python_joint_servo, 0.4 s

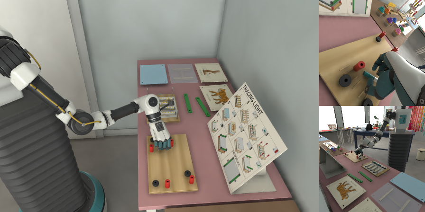R joints 19 26 69 -13 -94 95, 412 -541 30, 0 0 -100, -27 -96 0, 12, tips 17 28 106, 18 66 108, 7 44 74, -10 40 66, -22 39 59. Torso joints 448. Base. Camera -157 -1098 906, 55 56 -62, 72 -69 1
arm.servo_j([0.334, 0.450, 1.199, -0.218, -1.638, 1.665])
arm.gripper.move(0.012)
arm.move_thumb(0.017, 0.028, 0.106)
arm.move_index(0.018, 0.066, 0.108)
arm.move_middle(0.007, 0.044, 0.074)
arm.move_ring(-0.010, 0.040, 0.066)
arm.move_little(-0.022, 0.039, 0.059)
torso.move(0.448)
base.move(0.000, 0.000, 0.000)

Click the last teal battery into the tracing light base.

arm.servo_j([0.328, 0.438, 1.160, -0.234, -1.589, 1.677])
arm.move_index(0.017, 0.066, 0.108)
arm.move_middle(0.007, 0.044, 0.075)
arm.move_little(-0.021, 0.039, 0.058)
